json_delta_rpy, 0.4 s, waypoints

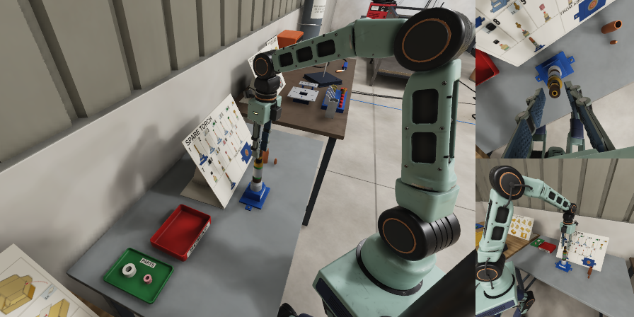R 491 84 233, 0 0 -100, 39 -92 0, 40. Base. Camera -54 491 721, 68 -40 -62, -49 -87 3

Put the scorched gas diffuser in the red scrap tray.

{"arm": {"position": {"x": 0.3, "y": 0.0, "z": -3.2}, "rotation": {"roll": 0.1, "pitch": 0.0, "yaw": 0.0}, "grip": 0.10}, "base": {"forward": 0.1, "left": 0.1, "turn_left": 0.0}}
